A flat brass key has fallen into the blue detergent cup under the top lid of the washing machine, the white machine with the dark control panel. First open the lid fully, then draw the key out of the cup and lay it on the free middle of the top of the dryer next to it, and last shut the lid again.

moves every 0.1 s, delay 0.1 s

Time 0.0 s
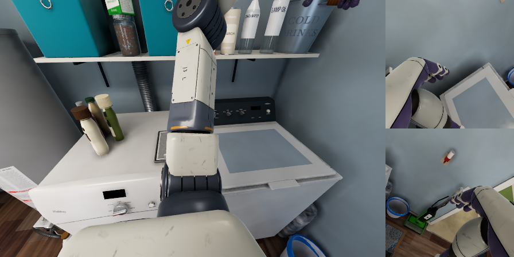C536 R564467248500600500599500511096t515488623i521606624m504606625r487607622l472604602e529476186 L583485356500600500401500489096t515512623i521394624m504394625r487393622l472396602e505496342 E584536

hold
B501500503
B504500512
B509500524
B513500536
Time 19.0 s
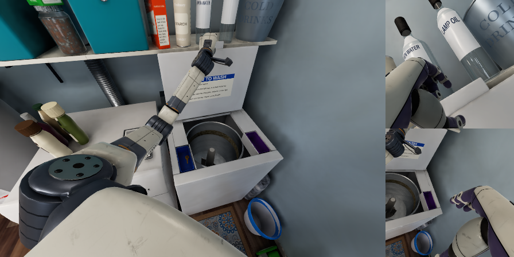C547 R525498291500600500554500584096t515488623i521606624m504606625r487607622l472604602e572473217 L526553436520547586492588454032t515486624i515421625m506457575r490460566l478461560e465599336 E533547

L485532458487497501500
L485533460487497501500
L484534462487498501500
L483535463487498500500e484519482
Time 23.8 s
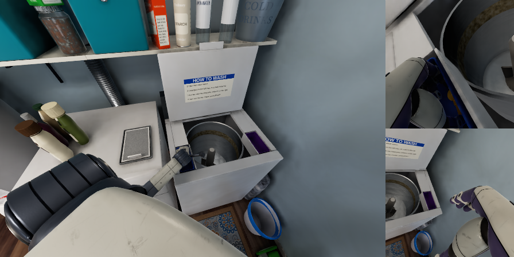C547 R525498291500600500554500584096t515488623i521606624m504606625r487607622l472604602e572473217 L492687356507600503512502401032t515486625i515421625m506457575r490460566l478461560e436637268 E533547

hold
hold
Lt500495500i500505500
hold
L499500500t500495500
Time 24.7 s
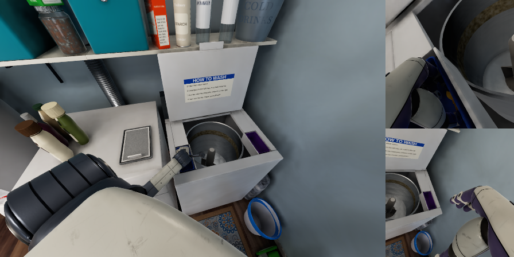C547 R525498291500600500554500584096t515488623i521606624m504606625r487607622l472604602e572473217 L492687356507600503512502401020t515478625i515428625m506457575r490460566l478461560e436637268 E533547

Lt500495500i500504500
Lt500494500i499504500
Lt500499499i499504500
Li500505500
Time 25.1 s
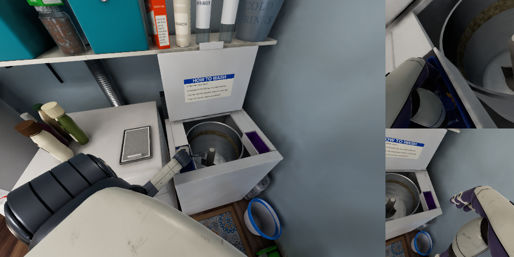C547 R525498291500600500554500584096t515488623i521606624m504606625r487607622l472604602e572473217 L492687356507600503512502401012t515472625i515433625m506457575r490460566l478461560e436637268 E533547

Li501505500
Li501506500
Lt500501501i500505500
Li500506500
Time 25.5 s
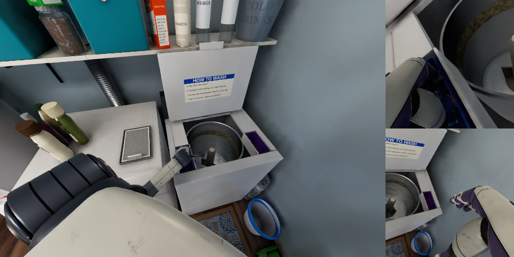C547 R525498291500600500554500584096t515488623i521606624m504606625r487607622l472604602e572473217 L492687356507600503512502401011t515473624i516438626m506457575r490460566l478461560e436637268 E533547

Lt500501500i500506500
Li501506500
Li501506500
Lt501495500i501503499m500500499
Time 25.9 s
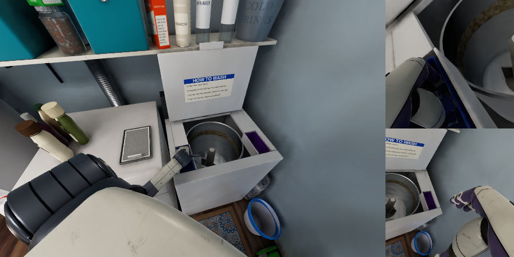C547 R525498291500600500554500584096t515488623i521606624m504606625r487607622l472604602e572473217 L492687356507600503512502401009t515474624i516445626m506457575r490460566l478461560e436637268 E533547

Lt501491499i501506498m500500497r500500498l500500498
Lr500500497l501500497
Lt500495499i500503499m500500497r500500497
Lt500497499i500502499m500500497r500500497l501500498
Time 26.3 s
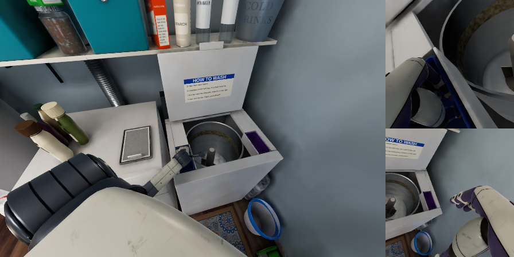C547 R525498291500600500554500584096t515488623i521606624m504606625r487607622l472604602e572473217 L492688356507600503512502401000t516466623i517451624m506457572r490460564l479461557e436637268 E533547

Lt499499501i499498501m500500503r500500503l500500502
Lt499498501
hold
Lt500496500l500500501
Lt500495500
